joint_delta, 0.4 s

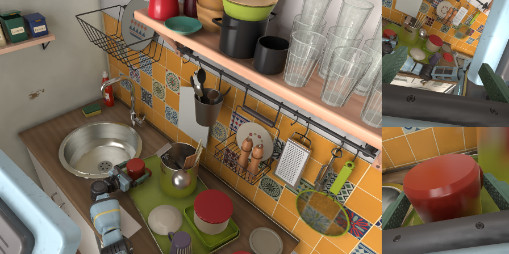R joints 51 5 -12 55 109 68 86, 661 -423 60, 48 -87 -11, -87 -49 -1, 110. L joints 96 25 -5 119 -73 89 39, 284 114 578, 13 -96 -24, -92 -20 32, 110. Torso joints 497. Camera -282 -286 1148, 70 -28 -66, -32 -95 7

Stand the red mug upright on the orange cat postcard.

R500500501500500499500460
